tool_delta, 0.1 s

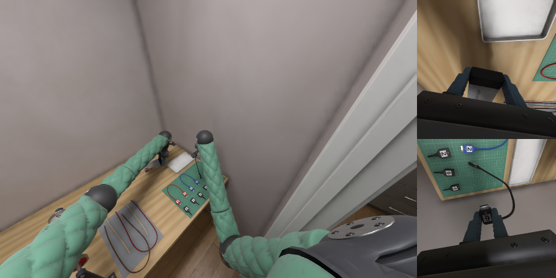R -21 615 645, -1 91 42, -86 -23 46, 21. L -350 760 719, -27 95 -18, 54 0 -84, 60. Base. Camera 1651, 0 61 79, 100 0 0

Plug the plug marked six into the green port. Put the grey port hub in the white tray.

R492521470495495499479 L498499493506500518490 B500500500
